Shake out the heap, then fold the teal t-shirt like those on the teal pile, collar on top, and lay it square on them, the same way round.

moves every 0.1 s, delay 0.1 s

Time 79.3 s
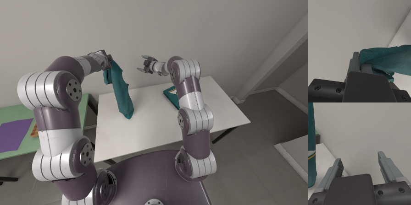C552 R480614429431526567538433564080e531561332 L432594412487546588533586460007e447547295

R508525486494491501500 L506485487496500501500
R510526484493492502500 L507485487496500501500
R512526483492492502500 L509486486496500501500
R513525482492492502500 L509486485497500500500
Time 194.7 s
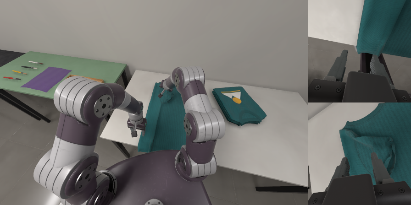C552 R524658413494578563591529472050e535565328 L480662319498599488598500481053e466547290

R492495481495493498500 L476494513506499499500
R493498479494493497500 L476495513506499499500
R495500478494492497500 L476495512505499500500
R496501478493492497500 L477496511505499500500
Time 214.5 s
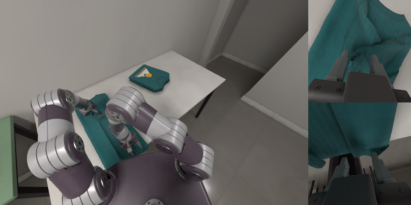C552 R477681299532592478575490566053e485566300 L385676369472588539552480583051e423573306

R499483506502503505500 L505495500499503501500
R499474510503505508500 L508494500499506501500
R500468515503507510500 L510493500498507502500
R503470520504508510500 L510492500498507502500
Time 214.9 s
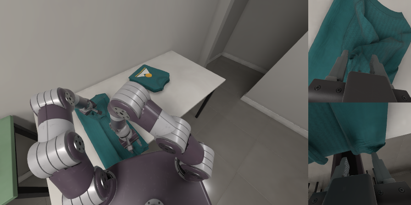C552 R476675302525594479578493562053e490559300 L387675369473588539555481581051e423572306

R507476524506508509500 L511491499498508502500
R512481528507507506500 L511492499498508502500
R517485531507507504500 L511492500499508502500
R522488533508506503500 L510492500499508502500
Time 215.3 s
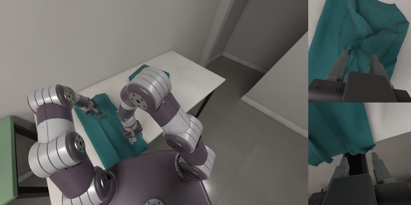C552 R479664312510598484585500553053e503549300 L390672369474588539565485575051e425568306

R525490533508505503500 L511492500498508501500
R525491533507505503500 L511492499498508501500
R526492533506505503500 L511492499499508502500
R526494533507505502500 L511492500499508502500
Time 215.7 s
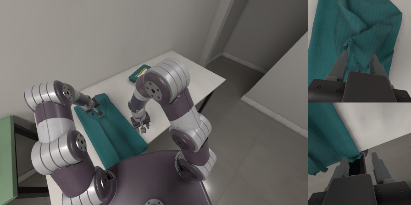C552 R488660326504600493589500545053e513545303 L394669369477589540573489567051e426564306

R526495533507505502500 L512492500499508502500
R526496534507505502500 L511493499499508501500
R526496534507505503500 L511493499499508501500
R525497534507505502500 L511493499499508502500
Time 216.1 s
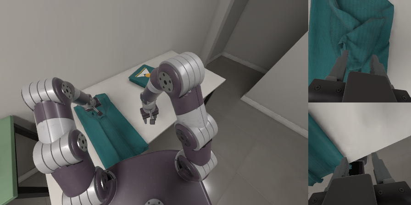C552 R498658340499600502592500538053e521543306 L398666370479589542581492558051e428561305

R524498535507505502500 L512492499499508502500
R523499536508504502500 L512492499499508501500
R522500537510503503500 L511492499499508501500
R521500537510502503500 L511492499500508501500
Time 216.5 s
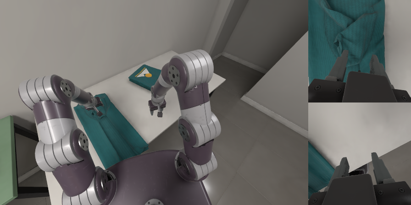C552 R508657355496599512595500532053e527543311 L403663369482589542587495548051e430558304

R521499538510502502500 L511492499500508502500
R521499539510503502500 L512492499500509502500
R520500539511503502500 L512492499499509502500
R519499539511503502500 L511492499500508501500
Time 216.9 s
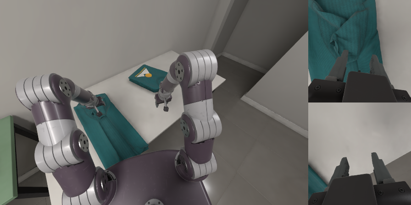C552 R517657371492596526596500528053e532546316 L407660369484588544593498538051e432555303

R518499538510502502500 L510492499500508501500
R515499531508502502500 L508493499500507501500e502495498
R511499523506502502500 L506495498500505501500e501496499
R506499512 L504498498e501499500
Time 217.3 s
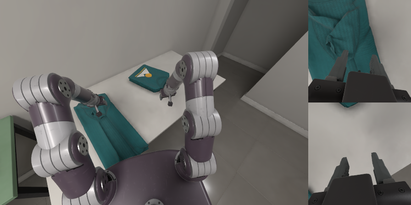C552 R524657387490592538597500525053e536549322 L411657369488588545596500527051e433553300

R502500504502500500500 Le500501500
L500498499
hold
hold
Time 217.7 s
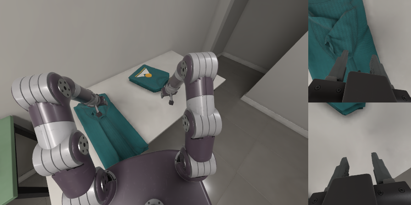C552 R526656390490591541597500524053e537550323 L412657369488588545597500525051e434553300

hold
hold
R500499498
R499499498 L499500499
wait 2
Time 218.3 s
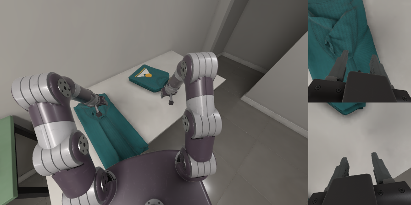C552 R525656390490590541597500524053e537550323 L412657369488588545597500525051e434553300

hold
hold
B500500508
B501501522
B502501537
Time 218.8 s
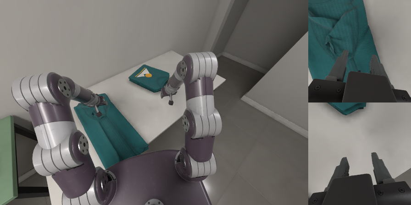C552 R525657390490590541597500524053e536550323 L412657369488588545597500525051e433553300

B502501551
B502502561
B503502569
B503502573
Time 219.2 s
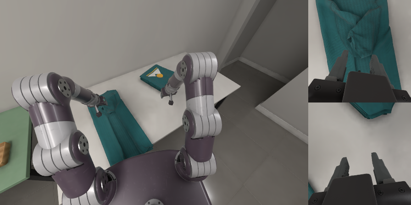C552 R525657390490591541597500524053e536550322 L412657369488588545597500525051e433553300

B503502573
B502502570
L500499498 B502502563
B502502553
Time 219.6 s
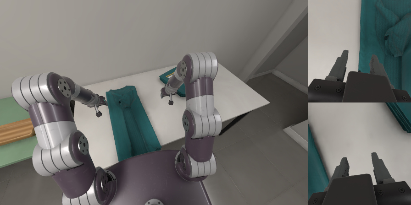C552 R525657390490591541597500524053e537550322 L412657369488588545597500525051e434553300

B502501540
B501500524
hold
hold
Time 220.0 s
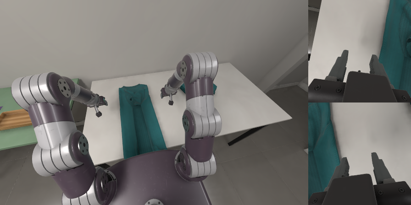C552 R526657390490591541597499524053e537550323 L412657369488588545597500525051e434553300

hold
hold
hold
R500500499 L500500499
